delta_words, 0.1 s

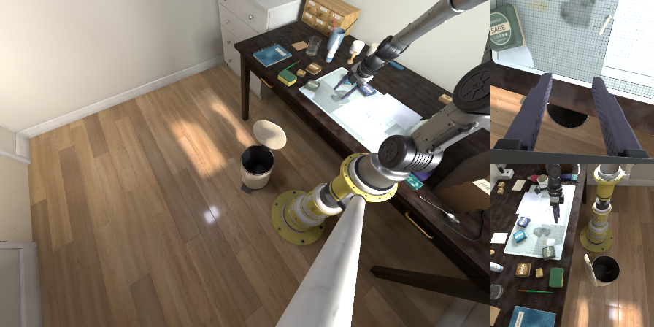R 446 535 643, -10 95 29, 58 29 -76, 46. Camera 1386, 0 89 45, 100 0 0

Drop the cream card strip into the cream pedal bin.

R right 39 down 30 away 9 tipnear 9 cw 11 tipright 1
